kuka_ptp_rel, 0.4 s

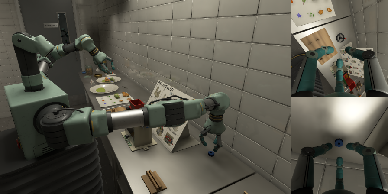R joints 95 32 -112 36 -98 93 92, 662 -399 63, 7 3 -100, 48 88 6, 44, tips 0 -30 146, 25 15 147, -26 15 147. L joints 131 63 -104 109 -113 92 16, 527 331 328, 56 -11 -82, 83 -2 56, 36, tips 0 26 147, 22 -13 147, -22 -13 146. Torso joints 392. Base. Camera -61 -782 618, 58 73 -37, 78 -63 -2

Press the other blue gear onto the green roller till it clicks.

R: PTP_REL {A1 -0.75, A2 -1.53, A3 -0.50, A4 -1.68, A5 -0.37, A6 0.17, A7 -0.42}
R: GRIP(43.7)
L: PTP_REL {A1 -0.03, A2 0.00, A3 -0.01, A4 -0.06, A5 0.01, A6 -0.03, A7 -0.04}
